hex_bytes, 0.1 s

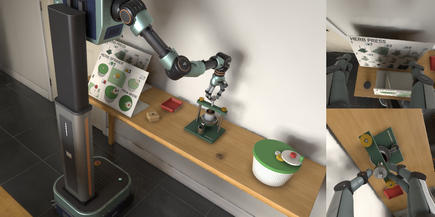R 380 853 1438, 0 100 0, -88 0 -47, 34, tips 0 -26 145, 12 25 146, -12 24 146. L -270 700 1923, 28 87 41, 82 0 -57, 126, tips 0 75 145, 12 -74 147, -12 -74 147. Base. Camera 1862, 6 55 83, 100 -10 0

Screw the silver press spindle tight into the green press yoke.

8047FF8077FB80583ACBB800800800800800800800800800800800800800800800000800800800800800800800800800800800800
